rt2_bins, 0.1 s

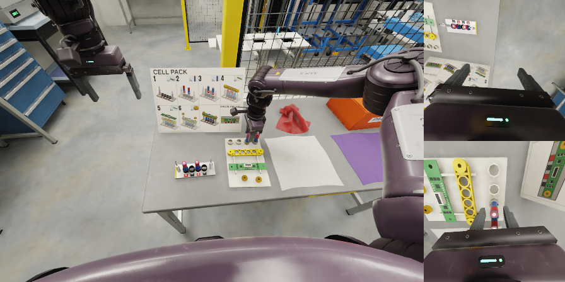R 567 -222 65, 0 0 -100, 100 1 0, 40. L 530 226 344, 0 0 -100, 0 100 0, 110. Base. Head -6 53. Camera 131 -8 623, 60 -6 -80, -10 -100 0

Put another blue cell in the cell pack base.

0 128 128 127 128 128 128 162 128 128 128 128 128 128 0 128 128 128 128 128
